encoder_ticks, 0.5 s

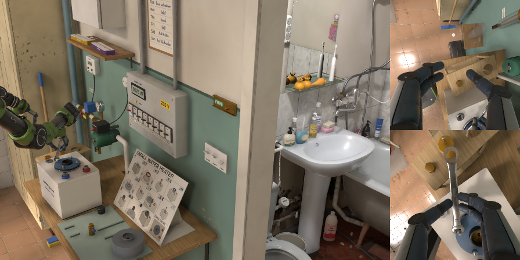R joints -32 39 53 46 -93 67, 572 200 255, 12 24 -96, 78 -63 -6, 8, tips 0 -13 144, 12 13 146, -12 12 146. L joints 33 6 111 37 -75 121, 550 440 321, 31 14 -94, 87 -44 22, 42, tips 0 30 146, 12 -28 146, -12 -29 147. Torso joints 841. Base. Camera -408 -1610 1207, 68 62 -40, 67 -74 1
1686,2490,2649,2567,990,2816,8,0,-13,144,12,13,146,-12,12,146,2422,2117,3312,2467,1191,3421,42,0,30,146,12,-28,146,-12,-29,147,841,0,0,2048

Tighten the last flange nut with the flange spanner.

1679,2486,2659,2550,961,2780,0,0,-1,139,12,5,143,-12,3,142,2422,2117,3312,2467,1191,3421,42,0,30,145,12,-29,146,-12,-29,147,841,0,0,2048
